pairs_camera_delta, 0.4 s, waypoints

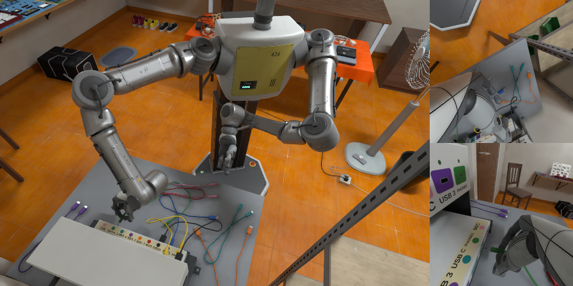R -342 282 894, -19 87 45, -89 -34 30, 0, tips 18 41 122, 20 61 124, 7 48 68, -11 47 60. L 46 106 906, -17 74 -65, 4 -65 -76, 17, tips 16 -27 122, 17 -74 123, 7 -47 80, -11 -44 71. Base. Camera 923, 4 -65 -76

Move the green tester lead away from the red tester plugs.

R: position x=-3 y=+5 z=-3 rotation rx=-0.4 ry=+0.1 rz=+0.3 grip=+1 thumb thumb_x=+3 thumb_y=+5 thumb_z=-1 index index_x=+1 index_y=-7 index_z=-4 middle middle_x=+0 middle_y=+0 middle_z=+0 ring ring_x=+0 ring_y=+0 ring_z=+0 | L: position x=+0 y=+0 z=+0 grip=+1 thumb thumb_x=-1 thumb_y=+0 thumb_z=+0 index index_x=+0 index_y=+0 index_z=+0 middle middle_x=+0 middle_y=-1 middle_z=+0 ring ring_x=+0 ring_y=+0 ring_z=+0 | base forward=+0 left=+0 turn_left=+0.0
